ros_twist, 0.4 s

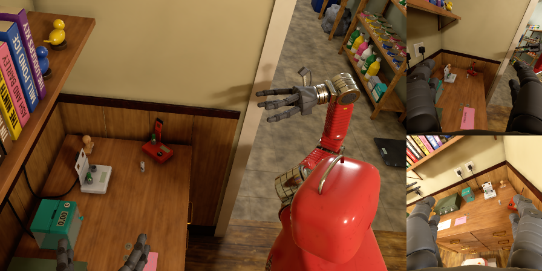R 163 -438 1186, 95 13 -29, 1 -92 -39, 126, tips 18 -74 147, 18 74 147, -18 74 147, -18 -74 147. L 526 51 1196, 3 -100 -7, -98 -5 18, 126, tips 18 74 147, 18 -74 147, -18 -74 147, -18 74 147. Camera 402 359 1814, -6 -72 -70, -99 -2 11

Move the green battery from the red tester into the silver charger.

right_twist: {linear: {x: 0.002, y: -0.002, z: 0.090}, angular: {x: 0.00, y: 0.00, z: 0.00}}
right_gripper: {position: 0.126}
right_thumb: {thumb_x: 0.000, thumb_y: 0.000, thumb_z: 0.000}
right_index: {index_x: 0.000, index_y: 0.000, index_z: 0.000}
right_middle: {middle_x: 0.000, middle_y: 0.000, middle_z: 0.000}
right_ring: {ring_x: 0.000, ring_y: 0.000, ring_z: 0.000}
left_twist: {linear: {x: 0.001, y: 0.000, z: 0.089}, angular: {x: 0.00, y: 0.00, z: 0.00}}
left_gripper: {position: 0.126}
left_thumb: {thumb_x: 0.000, thumb_y: 0.000, thumb_z: 0.000}
left_index: {index_x: 0.000, index_y: 0.000, index_z: 0.000}
left_middle: {middle_x: 0.000, middle_y: 0.000, middle_z: 0.000}
left_ring: {ring_x: 0.000, ring_y: 0.000, ring_z: 0.000}
